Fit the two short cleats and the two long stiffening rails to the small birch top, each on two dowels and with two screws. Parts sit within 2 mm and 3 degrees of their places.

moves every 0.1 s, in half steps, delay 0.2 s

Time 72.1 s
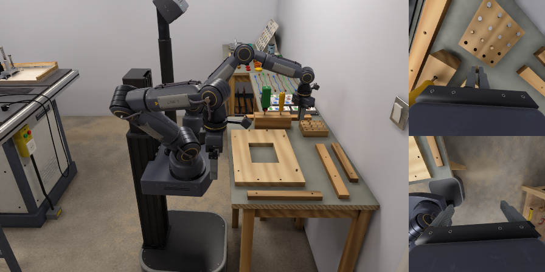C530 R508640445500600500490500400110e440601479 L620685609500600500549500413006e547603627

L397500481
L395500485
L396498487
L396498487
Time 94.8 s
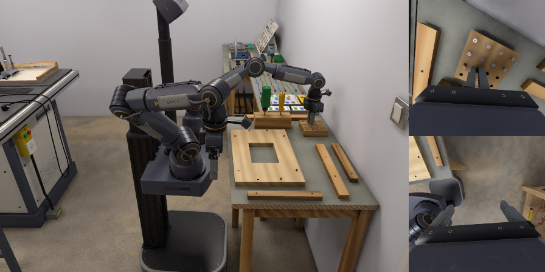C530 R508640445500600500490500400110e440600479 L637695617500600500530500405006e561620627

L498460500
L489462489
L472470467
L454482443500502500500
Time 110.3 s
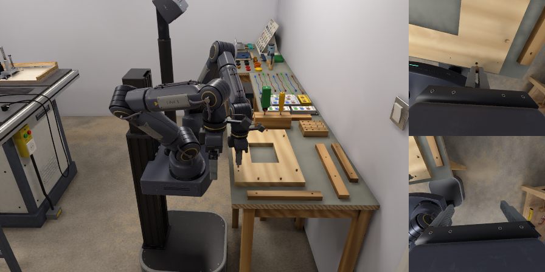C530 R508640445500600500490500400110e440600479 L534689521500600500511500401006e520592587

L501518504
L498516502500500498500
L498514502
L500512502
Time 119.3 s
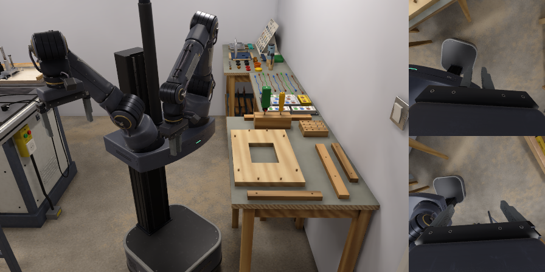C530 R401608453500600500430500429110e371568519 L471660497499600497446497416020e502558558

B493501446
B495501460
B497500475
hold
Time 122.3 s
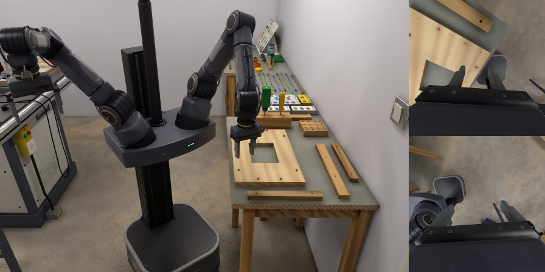C530 R375608468500600500417500445110e358568542 L542675512499600499407498464053e538561568

L605516519500514498500
L607516518500514498500
L608516520500516498500
L604516521500516500500
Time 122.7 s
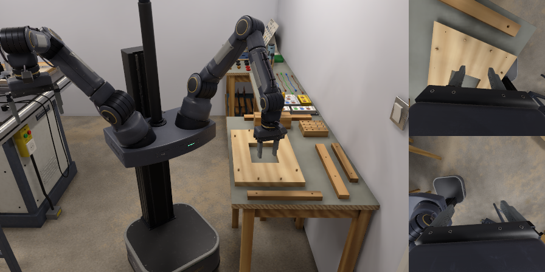C530 R375608468500600500417500445110e358568542 L565678516499600499403499475053e547566571

L605516519500516500500
L608518520500516498500
L603516519500514498500
L605516519500514498500e547556506
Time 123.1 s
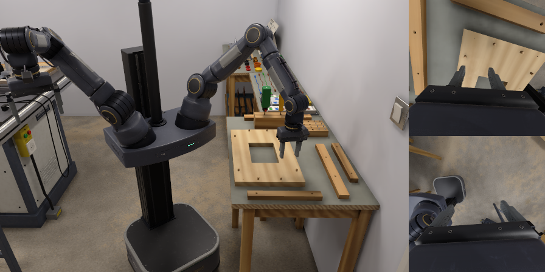C530 R375608468500600500417500445110e358568542 L589682520499600500401499487053e557574572

L608516520500516498500
L606516521500516498500
L597514518500514498500
L589514517500510498500
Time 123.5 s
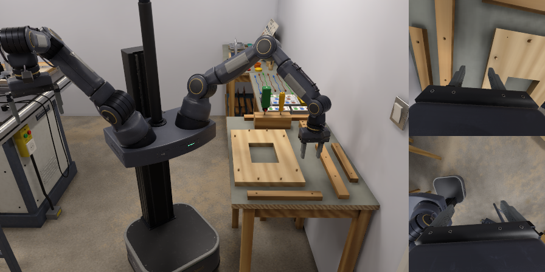C530 R375608468500600500417500445110e358568542 L612686525499600500400499498053e567586573

L570510513500506498500
L547506508
L523502505
hold
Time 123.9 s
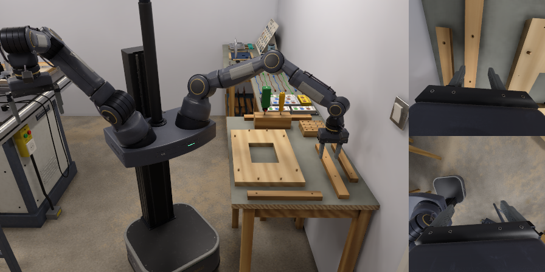C530 R375607468500600500417500445110e358568543 L631690528500600500400500506053e573600571

hold
hold
hold
hold
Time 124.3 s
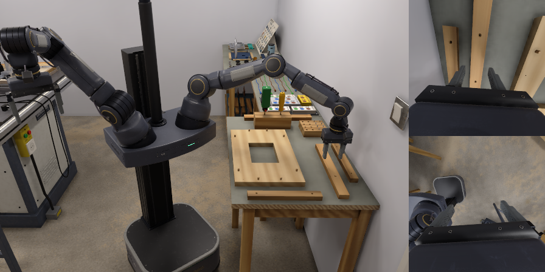C530 R375608469500600500417500445110e358568543 L634690529500600500400500506053e574603571

L498496500
L498496498
hold
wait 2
L498518498
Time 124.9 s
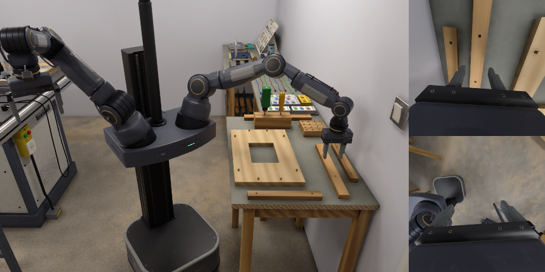C530 R375608468500600500417500445110e358568543 L634690528500600500400500506053e574602571

L497536494500498500500
L498550496
L500552500500500500500
L498544502
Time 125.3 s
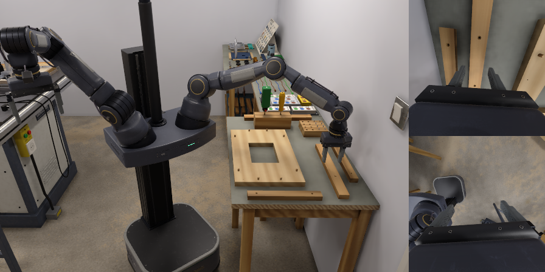C530 R375608468500600500417500445110e358568543 L633695527500600500400500506053e575605570

L498530502
L500514502
hold
hold
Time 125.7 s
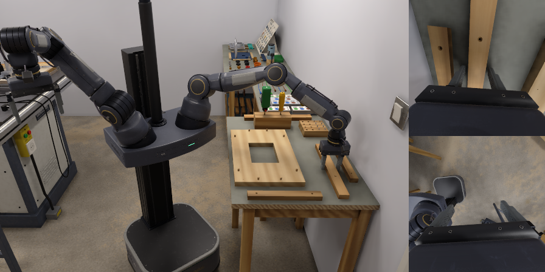C530 R375607468500600500417500445110e358568543 L633703527500600500400500506053e576611568

hold
L498498500500500500460
L498498500500500500460
L498498502500500500460
hold
L498498502500500500460
L498498500500500500490
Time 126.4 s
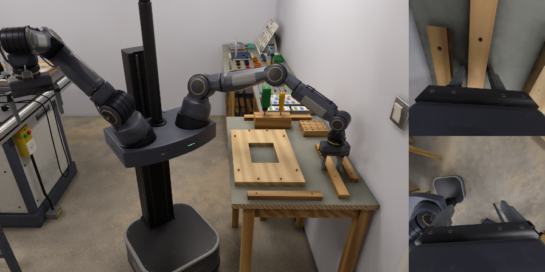C530 R375608468500600500417500445110e358568543 L633704527500600500400500506046e576611568

L498492500500500500490
L500478500500500500490
L500462502
L498448502
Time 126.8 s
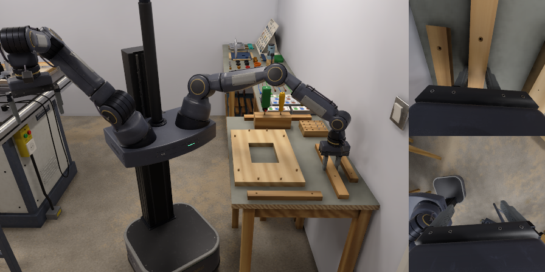C530 R375608468500600500417500445110e358568543 L633704527500600500400500506038e576611568

L489444507
L474448519
L456462536500498500500
L438476552
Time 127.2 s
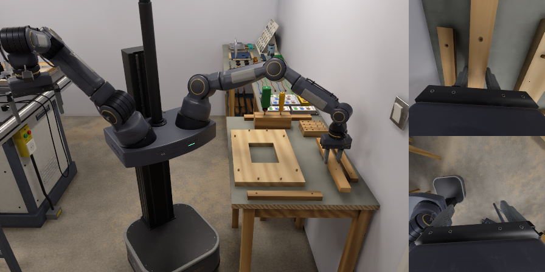C530 R375607468500600500417500445110e358568543 L633694528500600500400500506038e575604570

L425488560500498500500
L423494560
L423498560500498502500
L423498560
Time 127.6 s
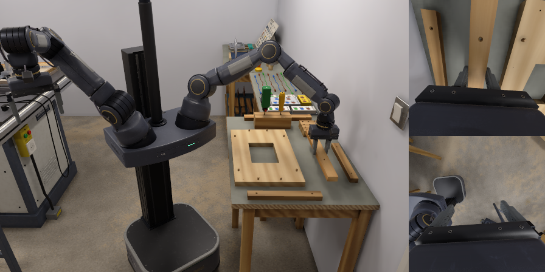C530 R375607469500600500417500445110e358568543 L621689537501600500400501505038e569588579

L427498558500498502500
L431500555
L445502543
L462504531
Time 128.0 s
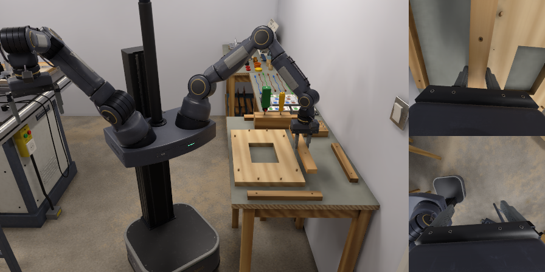C530 R375608468500600500416500445110e358568542 L605689550500600500400500503038e562576588

L478504517
L491502507500498500500
L498500502
hold
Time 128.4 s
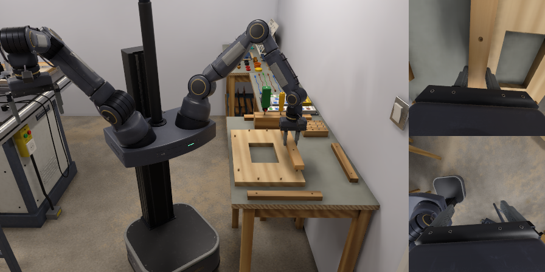C530 R375608469500600500417500445110e358568542 L596690556500600500400500503038e558572591

hold
L503498494
L504500487500502500500
L503508490
L499516496
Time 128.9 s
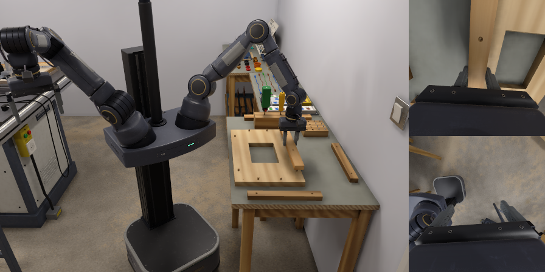C530 R375608469500600500417500445110e358568542 L596690556500600500400500502038e559572591

L500518500
L500516502
L500514502
L500512502
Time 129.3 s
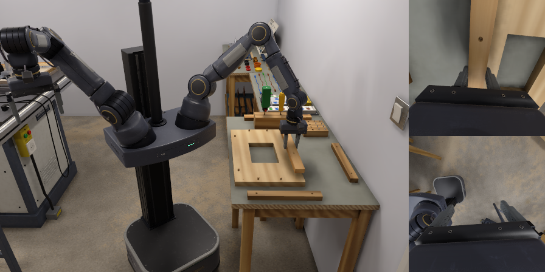C530 R375608468500600500417500445110e358568542 L596693555500600500400500503038e561574589

L498514500
L498518500
L500518500
hold
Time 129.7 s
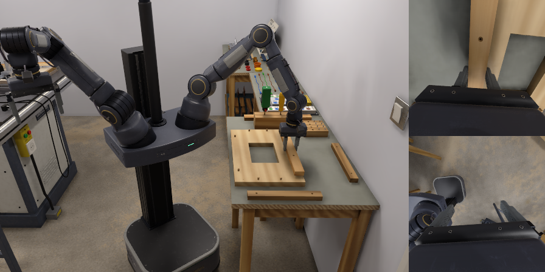C530 R375607469500600500417500445110e358568542 L596696555500600500400500503038e562576588

hold
L500514500500500500510
L500514500500500500508
hold
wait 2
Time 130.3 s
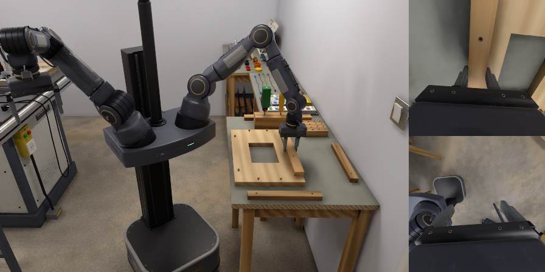C530 R374608469500600500417500445110e358568542 L596697555500600500400500503038e562577588

hold
L498482500
L498454502
L512448502
